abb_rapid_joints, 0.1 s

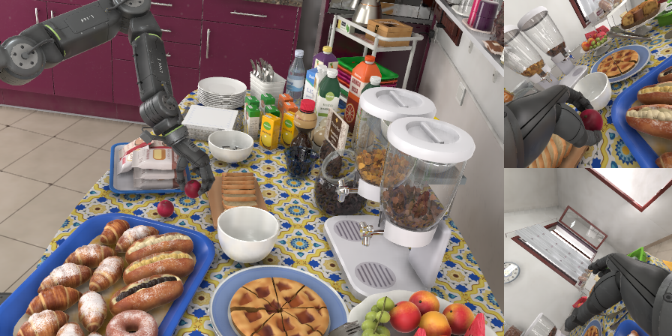R joints 15 24 -17 136 24 -39 105, 486 -57 1085, 32 93 16, 94 -33 4, 81, tips 13 -10 103, 18 89 104, 3 90 105, -11 90 102, -24 88 86. L joints 29 112 -62 126 33 -34 98, 386 480 862, 15 -9 -99, -83 -55 -8, 34, tips 13 -15 104, 20 -61 105, 5 -62 105, -8 -36 47, -18 -35 42. Torso joints 653. Camera 1300 -162 1548, -65 58 -48, 63 77 9
T_ROB_R: MoveAbsJ [15.1,23.9,-17.4,136.0,23.9,-39.0,105.2], vmax, fine, tool0;
T_ROB_R: g_MoveTo 80.6;
T_ROB_R: Set_thumb [12.5,-10.3,103.3];
T_ROB_R: Set_index [17.8,89.0,104.3];
T_ROB_R: Set_middle [3.3,89.6,105.3];
T_ROB_R: Set_ring [-10.6,89.9,102.2];
T_ROB_R: Set_little [-23.6,87.8,85.8];
T_ROB_L: MoveAbsJ [29.4,111.6,-62.0,125.5,33.1,-33.5,97.7], vmax, fine, tool0;
T_ROB_L: g_MoveTo 34.3;
T_ROB_L: Set_thumb [12.6,-15.0,104.4];
T_ROB_L: Set_index [19.5,-61.2,105.0];
T_ROB_L: Set_middle [5.1,-62.5,105.1];
T_ROB_L: Set_ring [-8.2,-35.8,46.7];
T_ROB_L: Set_little [-18.4,-34.8,42.4];
Set_torso [652.9];

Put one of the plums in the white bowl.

T_ROB_R: MoveAbsJ [15.1,23.9,-17.4,136.0,24.0,-38.9,105.2], vmax, fine, tool0;
T_ROB_L: MoveAbsJ [28.9,98.6,-51.5,114.8,38.1,-49.4,93.5], vmax, fine, tool0;
T_ROB_L: g_MoveTo 19.7;
T_ROB_L: Set_thumb [13.1,-25.8,103.1];
T_ROB_L: Set_index [19.1,-56.5,104.1];
T_ROB_L: Set_middle [4.9,-56.5,103.9];
T_ROB_L: Set_ring [-8.3,-35.5,47.0];
T_ROB_L: Set_little [-18.2,-34.8,42.4];
